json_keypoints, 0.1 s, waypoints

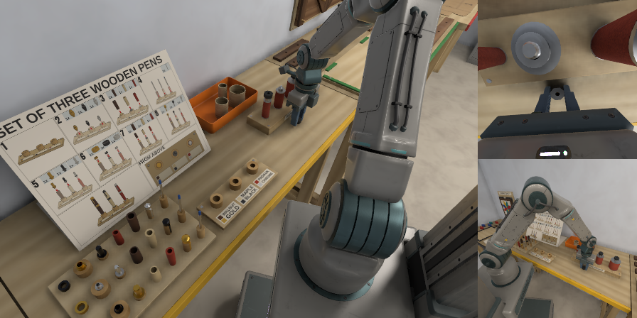R 178 -482 876, 0 0 -100, -46 -89 0, 25. Base. Camera 217 312 1495, 12 -67 -73, -97 -23 5
{"arm": {"points": [177.3, -481.8, 995.9, 187.9, -462.4, 875.9, 167.2, -502.3, 876.0]}, "base": [0.0, 0.0, 0.000]}

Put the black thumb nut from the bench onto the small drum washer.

{"arm": {"points": [188.9, -489.3, 1063.5, 193.8, -481.1, 943.4, 184.6, -498.8, 943.5]}, "base": [-0.1, 0.0, 0.000]}
